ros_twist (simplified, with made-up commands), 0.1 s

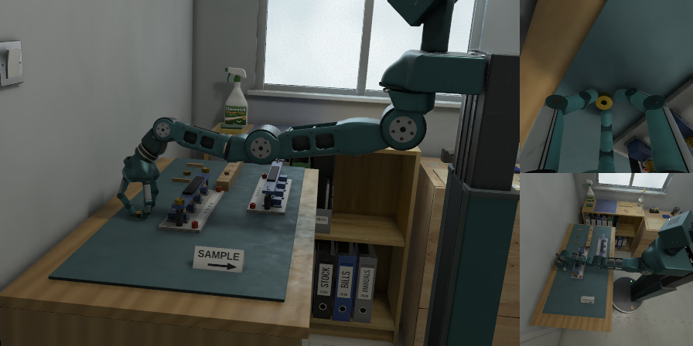R 745 -57 873, 0 0 -100, -99 -12 0, 31, tips 0 -24 153, 20 12 152, -20 12 152. Base. Camera 278 1351 1409, 10 -96 -27, -99 -12 5

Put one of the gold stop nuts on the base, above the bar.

twist: {linear: {x: 0.007, y: 0.009, z: 0.000}, angular: {x: 0.00, y: 0.00, z: 0.00}}
gripper: {position: 0.031}
thumb: {thumb_x: 0.000, thumb_y: 0.000, thumb_z: 0.000}
index: {index_x: 0.000, index_y: 0.000, index_z: 0.000}
middle: {middle_x: 0.000, middle_y: 0.000, middle_z: 0.000}
cmd_vel: {linear: {x: 0.000, y: 0.000}, angular: {z: 0.00}}
